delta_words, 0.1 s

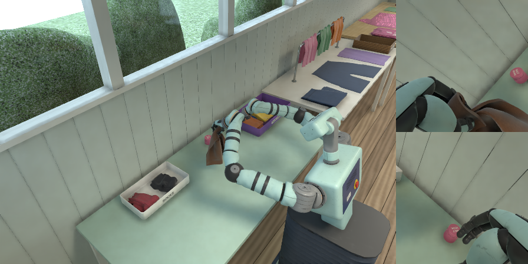R 171 1066 1480, -21 97 -15, -82 -9 56, 44, tips 12 11 105, 18 67 105, 3 67 105. L 67 980 1313, -13 99 12, 71 17 -68, 4, tips 13 -33 103, 17 -49 105, 3 -50 104. Base. Camera 1267, -3 59 80, 100 5 0

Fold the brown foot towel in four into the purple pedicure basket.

R right 8 down 2 away 1 tipaway 1 cw 1 tipright 1 open 1t500500500i500500500m500499500 L right 12 down 10 near 8 tipright 1 close 4t502488495i500509497m501503499
